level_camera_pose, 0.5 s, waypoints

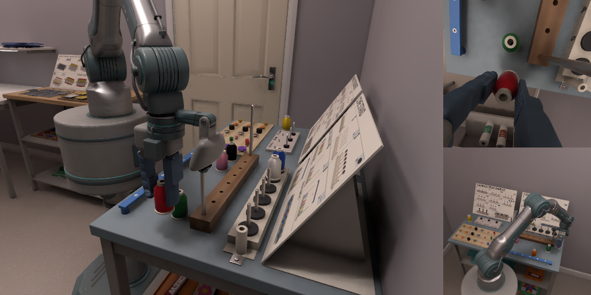R -101 297 476, 0 100 0, 88 0 -47, 36. Base. Camera 395, 0 37 93, 100 -1 0
R475574369500600500588500453036 B500500500

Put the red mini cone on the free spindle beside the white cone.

R477557387500600500592500462026
